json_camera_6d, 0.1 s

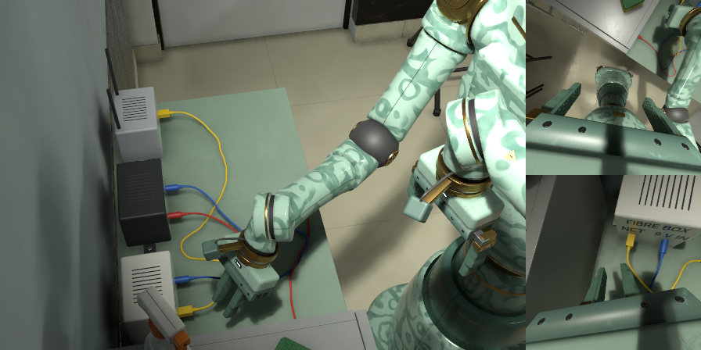R -66 225 1138, -41 76 51, -56 -65 51, 26. L 241 78 880, 0 61 79, -46 -70 55, 110. Base. Camera 1893, 0 -62 -79
{"right": {"position": [-0.066, 0.225, 1.138], "rotation": [-0.720, 0.078, -0.690, -0.563, -0.647, 0.514], "gripper": 0.026}, "left": {"position": [0.241, 0.078, 0.880], "rotation": [-0.888, 0.364, -0.280, -0.460, -0.700, 0.547], "gripper": 0.110}, "base": [0.000, 0.000, 0.000]}

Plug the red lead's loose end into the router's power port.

{"right": {"position": [-0.045, 0.228, 1.137], "rotation": [-0.624, 0.171, -0.762, -0.698, -0.560, 0.446], "gripper": 0.026}, "left": {"position": [0.241, 0.078, 0.880], "rotation": [-0.888, 0.364, -0.281, -0.460, -0.699, 0.547], "gripper": 0.110}, "base": [0.000, 0.000, 0.000]}
